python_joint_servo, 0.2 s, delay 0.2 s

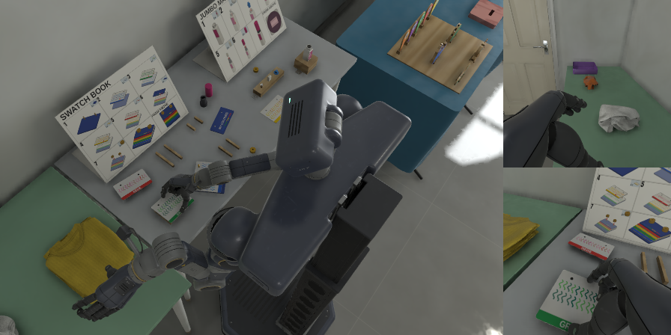R joints 19 20 -75 90 0 -52 73, 434 116 829, -1 51 -86, 100 2 0, 47, tips 16 5 124, 16 91 125, 6 44 68, -10 40 61, -21 40 55. L joints 33 18 15 143 -19 -99 51, 302 487 1112, 62 27 -74, 22 -96 -16, 96, tips 15 12 123, 21 -106 124, 4 -106 125, -13 -107 122, -28 -104 102. Torso joints 619. Base. Camera -141 498 2226, 28 -41 -87, -77 -63 5
right.servo_j([0.327, 0.356, -1.317, 1.569, -0.007, -0.912, 1.273])
right.gripper.move(0.047)
right.move_thumb(0.016, 0.005, 0.124)
right.move_index(0.016, 0.091, 0.125)
right.move_middle(0.006, 0.044, 0.068)
right.move_ring(-0.010, 0.040, 0.061)
right.move_little(-0.021, 0.040, 0.055)
left.servo_j([0.568, 0.315, 0.258, 2.497, -0.325, -1.733, 0.889])
left.gripper.move(0.096)
left.move_thumb(0.015, 0.012, 0.123)
left.move_index(0.021, -0.106, 0.124)
left.move_middle(0.004, -0.106, 0.125)
left.move_ring(-0.013, -0.107, 0.122)
left.move_little(-0.028, -0.104, 0.102)
torso.move(0.619)
base.move(0.000, 0.000, 0.000)

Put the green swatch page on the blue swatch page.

right.servo_j([0.287, 0.405, -1.275, 1.663, 0.037, -1.032, 1.270])
right.gripper.move(0.032)
right.move_thumb(0.016, 0.022, 0.124)
right.move_index(0.016, 0.073, 0.125)
right.move_middle(0.006, 0.044, 0.064)
right.move_ring(-0.010, 0.041, 0.057)
right.move_little(-0.021, 0.040, 0.053)
